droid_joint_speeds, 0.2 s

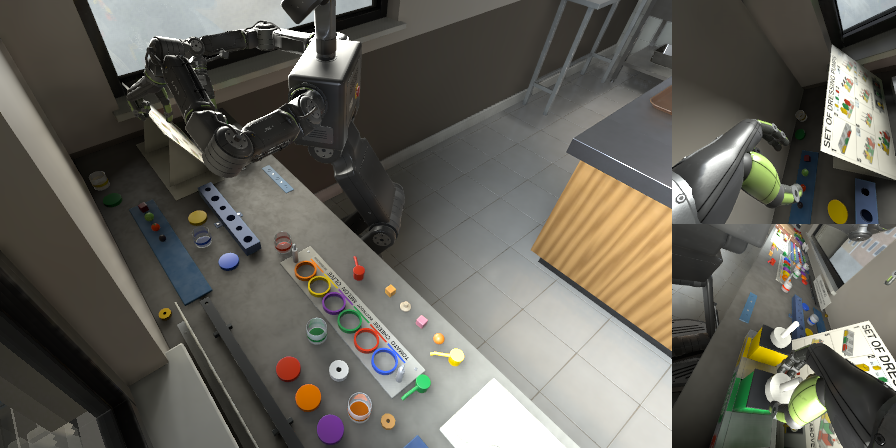R joints 86 22 -81 77 118 -81 -68, 462 -10 147, 1 1 -100, -53 85 0, 39, tips 15 20 124, 24 73 125, 6 75 125, -10 40 59, -21 40 53. L joints 142 73 -108 114 92 -85 40, 422 334 345, 1 0 -100, -100 0 -1, 59, tips 15 -10 124, 24 -84 126, 7 -84 125, -10 -40 66, -21 -39 59. Torso joints 455. Base. Camera -284 1176 962, 15 -67 -73, -97 -23 1

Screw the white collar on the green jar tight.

[0.11, 0.53, -0.22, 0.96, -0.58, 1.14, 1.91, 0.75, 0.000, 0.000, 0.000, 0.000, 0.000, 0.000, 0.000, 0.000, 0.000, 0.001, 0.002, -0.006, 0.000, 0.000, 0.000, 0.00, 0.00, 0.00, 0.00, 0.00, 0.00, 0.00, 0.39, 0.000, 0.000, 0.000, 0.000, 0.000, 0.000, 0.000, 0.000, 0.000, 0.000, 0.000, 0.000, 0.000, 0.000, 0.000, 0.002, 0.000, 0.000, 0.00]
